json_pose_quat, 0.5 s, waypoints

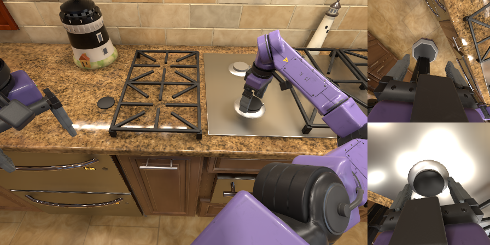R 324 -595 35, 0 0 -100, 4 -100 0, 94. L 424 -7 248, 0 0 -100, 0 -100 0, 94. Camera 106 -53 543, 47 -44 -76, -69 -73 0
{"right": {"position": [0.324, -0.595, 0.035], "rotation": [0.000, -1.000, -0.019, -0.001], "gripper": 0.094}, "left": {"position": [0.424, -0.007, 0.248], "rotation": [0.000, -1.000, 0.000, 0.000], "gripper": 0.094}}

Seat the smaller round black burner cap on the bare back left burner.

{"right": {"position": [0.336, -0.583, 0.087], "rotation": [0.004, -0.999, -0.032, -0.011], "gripper": 0.086}}
